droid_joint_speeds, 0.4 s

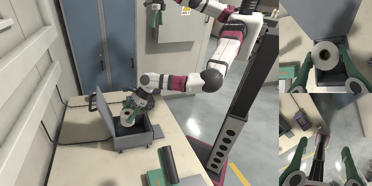R joints 108 2 14 -157 115 -154, 526 41 491, 0 0 -100, 0 -100 0, 100. L joints -5 70 83 -137 59 53, 385 586 182, 36 46 -81, 78 -63 0, 71. Torso joints 931. Camera 33 1034 700, 44 -70 -57, -84 -54 0

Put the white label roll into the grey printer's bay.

[0.01, 0.00, -0.02, 0.00, -0.01, 0.00, 0.00, 0.08, -0.19, -0.11, -0.15, -0.02, -0.07, 0.40, 0.000]
